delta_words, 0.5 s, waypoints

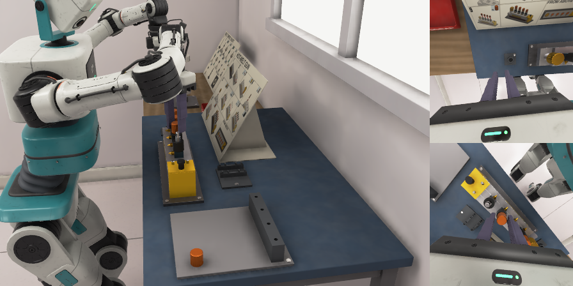R -116 477 1134, 0 100 0, -74 0 67, 36. L -197 448 1488, 0 100 0, 24 0 -97, 21. Base. Camera 627, 0 43 90, 100 1 0

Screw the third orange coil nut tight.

R right 0 tipaway 0 close 36 L right 0 B500500500
